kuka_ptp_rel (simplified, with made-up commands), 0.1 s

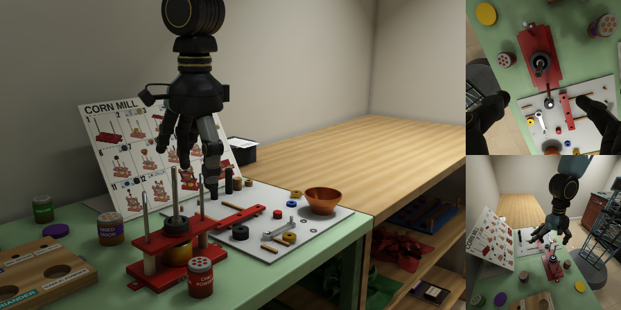R joints 13 50 2 109 -2 21 31, 669 -121 188, 1 1 -100, 75 -66 0, 105, tips 0 -65 176, 30 124 157, 0 63 178, -30 125 157. Torso joints 810. Camera 320 546 431, 37 -89 -28, -92 -38 -1

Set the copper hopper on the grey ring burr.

PTP_REL {A1 2.09, A2 -0.25, A3 0.13, A4 0.93, A5 -0.36, A6 -0.66, A7 -1.65}
GRIP(105.9)
